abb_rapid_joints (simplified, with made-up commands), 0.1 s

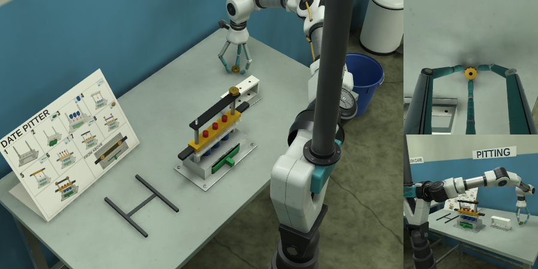R joints -61 119 21 55 -49 62 -71, 549 -633 17, 0 0 -100, -68 -73 0, 43, tips 0 -28 200, 24 14 199, -24 14 200. Torso joints 300. Base. Camera -212 915 1503, 35 -58 -74, -86 -51 0
MoveAbsJ [-60.7,119.0,20.7,55.1,-49.5,61.6,-70.9], v10, fine, tool0;
g_MoveTo 43.4;
Set_thumb [0.0,-28.4,199.7];
Set_index [24.1,13.8,199.3];
Set_middle [-24.4,14.0,199.8];
Set_torso [299.7];
Set_base [0.0,0.0,0.0];

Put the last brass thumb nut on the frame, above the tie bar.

MoveAbsJ [-60.7,119.0,20.7,55.1,-49.5,61.5,-70.9], v10, fine, tool0;
g_MoveTo 41.2;
Set_thumb [0.0,-25.4,199.7];
Set_index [21.4,12.3,199.3];
Set_middle [-22.0,12.6,199.7];
Set_base [0.1,-0.1,0.0];
